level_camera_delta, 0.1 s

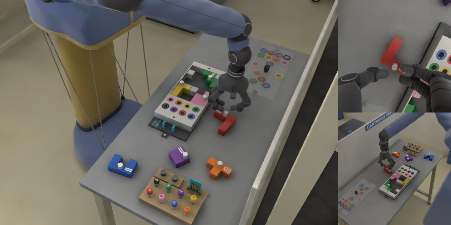R 232 1000 940, -3 100 1, -98 -3 19, 21, tips 0 -23 159, 15 21 160, -15 21 160. Base. Camera 1916, 1 74 68, 100 -1 0

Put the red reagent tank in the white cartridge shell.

R499518495500500500499t500500500i500500500m500501500
